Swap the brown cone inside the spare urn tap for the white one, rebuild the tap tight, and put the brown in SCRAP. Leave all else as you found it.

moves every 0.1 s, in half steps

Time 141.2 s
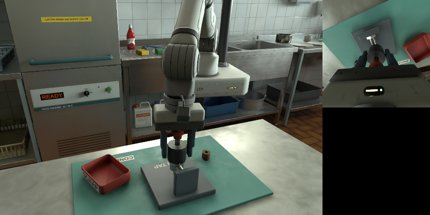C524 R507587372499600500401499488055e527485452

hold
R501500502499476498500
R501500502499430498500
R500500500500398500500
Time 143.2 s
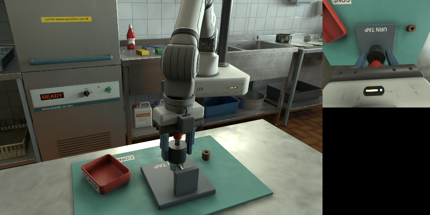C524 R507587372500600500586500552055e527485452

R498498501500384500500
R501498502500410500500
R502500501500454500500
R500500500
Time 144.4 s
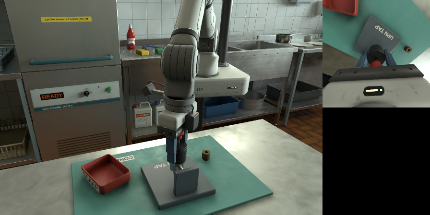C524 R507587372500600500557500582046e527485452

R500500500500608500500
R500500500500608500500
R500500500501608502500
R500500500501608502500
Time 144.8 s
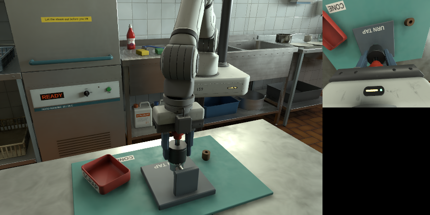C524 R507587372500600500598500518046e527485452

R500500500501610502500
R500498500501610502500
R500498500501608502500
R500498500502608501500
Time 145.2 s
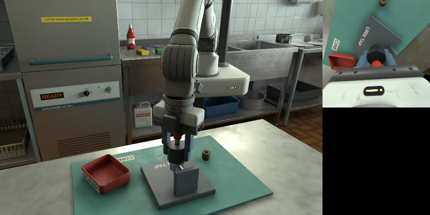C524 R507587372500600499582499443046e527485452

R500500500502610501500
R501500502502610501500
R501500502502608499500
R501500502502608499500
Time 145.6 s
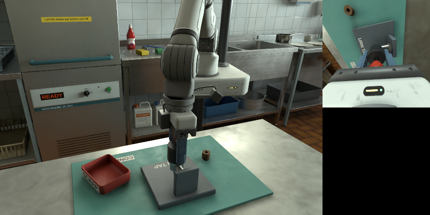C524 R507587372500600499517499401046e527484453

R501500502502610499500
R501498502502610499500
R501498502502608499500
R501498502502608499500
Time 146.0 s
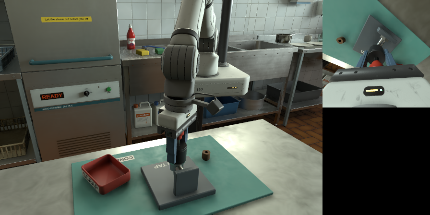C524 R507587372500600499442499418046e527484453

R501500502502610499500
R501500502502598499500
R501498502502576499500
R501498502502554499500
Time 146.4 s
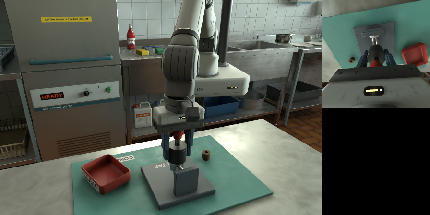C524 R507587372499600499404499473046e527485452

R501498502502542499500
R501498502502528499500
R501498502502514499500
hold
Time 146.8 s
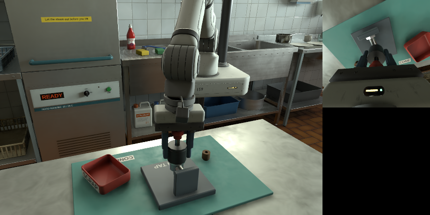C524 R507587372499600500400499491046e527485452

hold
R500498500499510498500
R500498500499512498500
hold
R501498502500512500500
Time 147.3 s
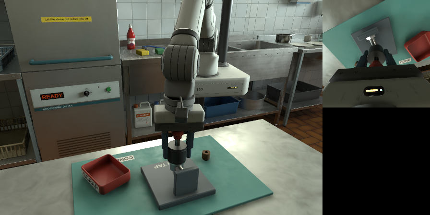C524 R507587372500600500400500492046e527485452

hold
hold
R500498500500510500511
hold
hold
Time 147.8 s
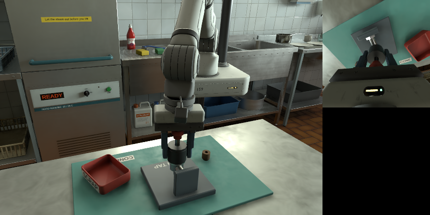C524 R507587372500600500400500494053e527485452

hold
hold
hold
R501484502
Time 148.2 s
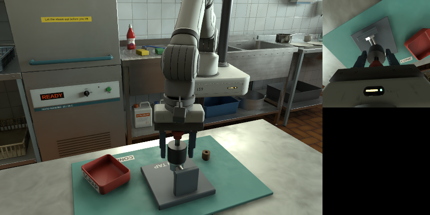C524 R507587372500600500400500497057e527485452

R501462502
R500436500
R500422500
R500420500
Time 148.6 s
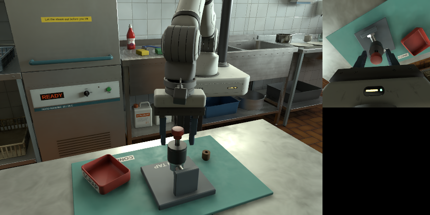C524 R507575372500600500400500497057e528480455

R503430505
R518452520500498500500
R535478538500494500483
R555504558500492500500
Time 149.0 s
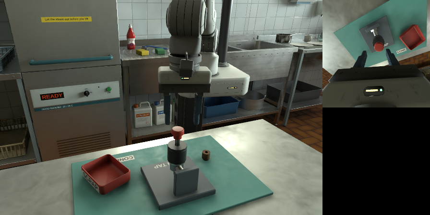C524 R511565376500600500400500495057e531472461

R564524568500492500500
R564542568502492499500
R560556563502492499500
R551572553502494499500
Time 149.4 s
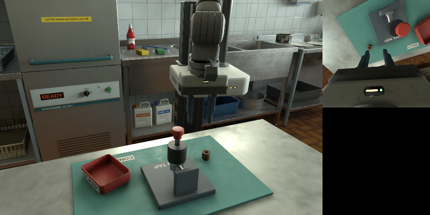C524 R524573390499600500401499489040e537465467

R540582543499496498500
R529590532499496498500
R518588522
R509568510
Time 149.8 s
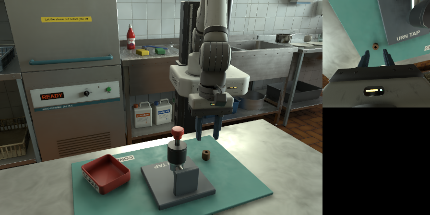C524 R531591397500600500401500486040e539468464

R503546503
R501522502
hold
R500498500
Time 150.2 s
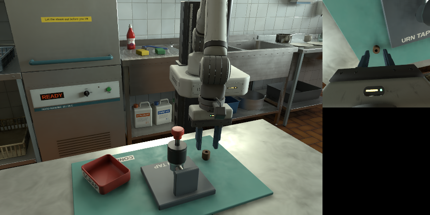C524 R531598398500600500401500486040e539471461

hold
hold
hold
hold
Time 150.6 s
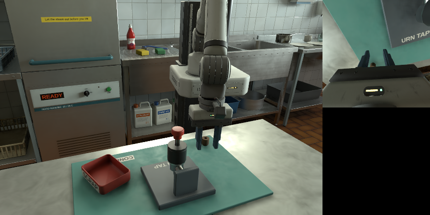C524 R531597397500600500401500486040e539471461

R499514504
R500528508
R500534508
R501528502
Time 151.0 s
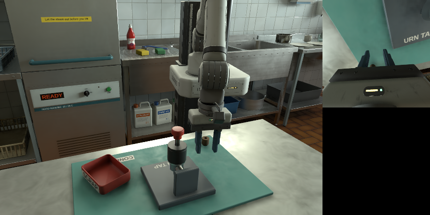C524 R531602398500600500401500486040e538473459

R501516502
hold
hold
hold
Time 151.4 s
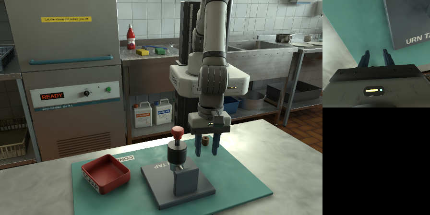C524 R531604399500600500401500486040e538474458

hold
R500484500
R500468506
R504466530
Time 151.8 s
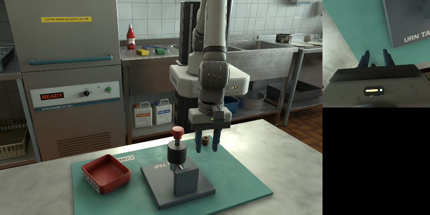C524 R531600400500600500401500486040e538472460

R507474556
R511482574
R510488578
R509496564
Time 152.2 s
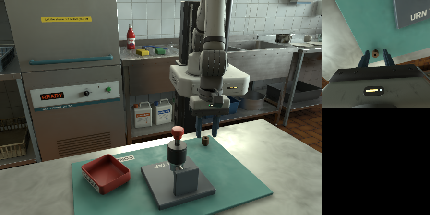C524 R533597414500600500401500486040e540464468

R506504540
R503504518
R502502506
hold
hold
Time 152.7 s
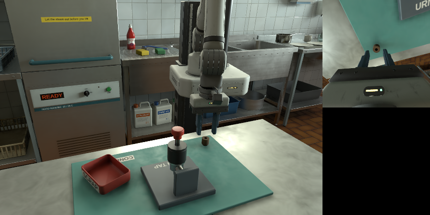C524 R534597418500600500401500486040e540462470

hold
R499516498
R497530497
R497534497
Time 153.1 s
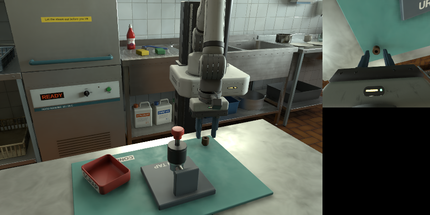C524 R534601418500600500401500486040e540464468

R499526498
R501514502
hold
R500500500
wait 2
R500500500500500500496
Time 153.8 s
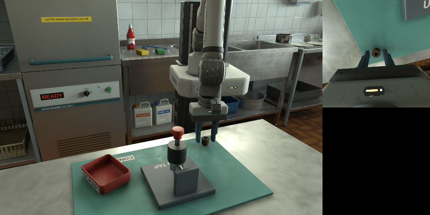C524 R534604418500600500401500486040e539466466

hold
hold
R500500500500500500496
hold
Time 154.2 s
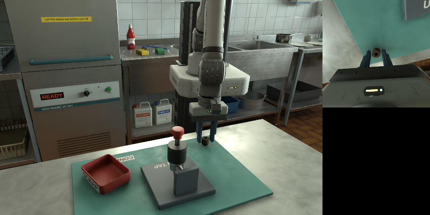C524 R534604418500600500401500486032e539466466

R500500500500500500496
hold
R500498500500500500496
hold
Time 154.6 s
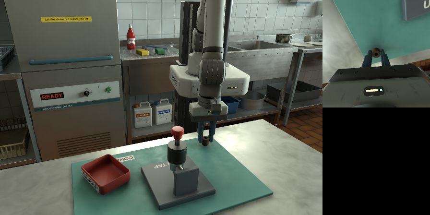C524 R534604418500600500401500486024e539466466

R500500500500500500496
hold
R500500500500500500496
R500500500500500500505
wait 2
R493486496
R480472489
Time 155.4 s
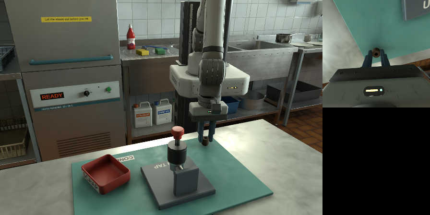C524 R533603417500600500401500486023e539466466

R454466475
R428472461
R412478451
R407482446
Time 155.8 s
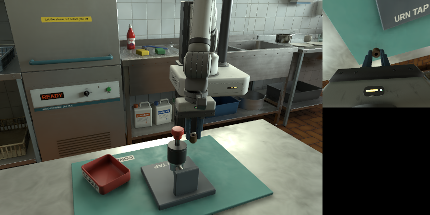C524 R520597410501600500401501486023e532466467

R405484446
R403486447
R405488446
R405488445
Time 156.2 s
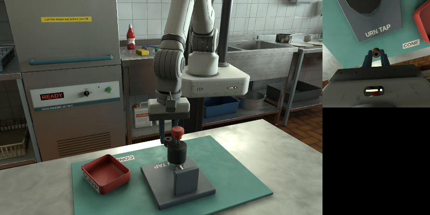C524 R500594399501600500401501486023e522473463

R405490445
R405492446
R405494446
R405494446
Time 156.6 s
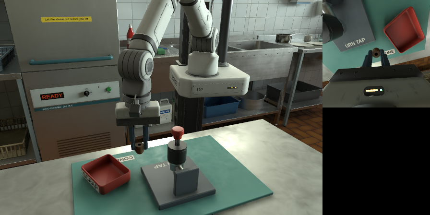C524 R482592389500600501401501486023e512484458

R407498446
R414502450
R434506464
R458508476
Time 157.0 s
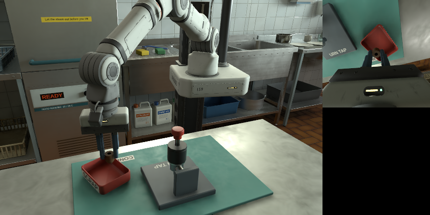C524 R462593378501600501401501486023e503499453

R480504489
hold
hold
hold
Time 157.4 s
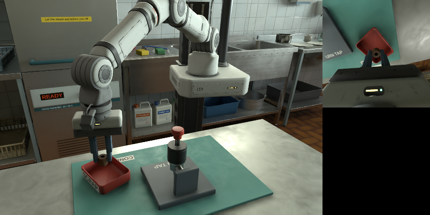C524 R460593376500600500401500486023e502503452

R500500500
hold
R500502500
R502514501
R504526501
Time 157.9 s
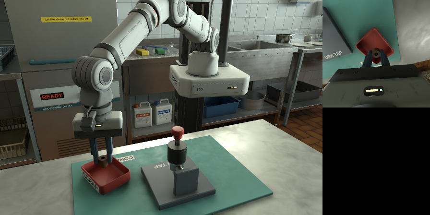C524 R460595376500600500401500486023e502503452

R504538499
R502540499
R500532500
R501520502
